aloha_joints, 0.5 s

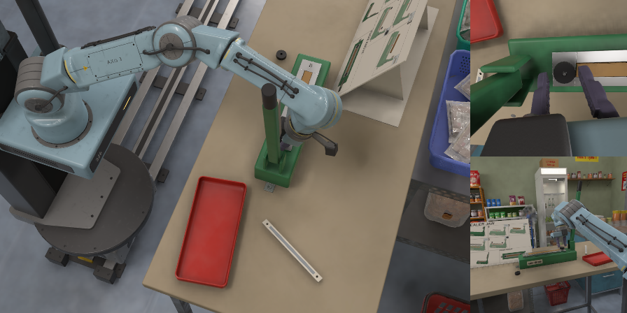R joints -22 60 -44 52 -11 121 117, 666 52 100, -33 -5 -94, -16 99 0, 37. Torso joints 456. Base. Camera 823 -599 1329, -18 42 -89, 94 34 -3
[-0.377, 1.041, -0.769, 0.912, -0.198, 2.118, 2.035, 0.51, 0.456, 0.000, 0.000, 0.000]

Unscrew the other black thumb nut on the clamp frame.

[-0.391, 1.046, -0.772, 0.931, -0.168, 2.085, 2.056, 0.29, 0.456, 0.000, 0.000, 0.000]
